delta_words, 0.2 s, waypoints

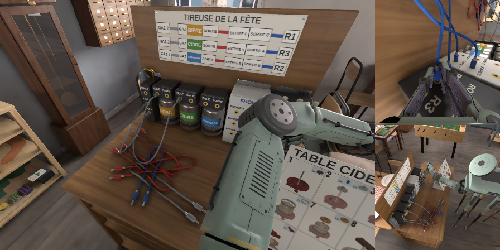R 379 480 451, -59 65 47, -61 -75 27, 15. Base. Camera 564, 0 63 78, 100 0 0

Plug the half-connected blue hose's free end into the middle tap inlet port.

R right 6 away 16 tipaway 0 close 15 B500500500
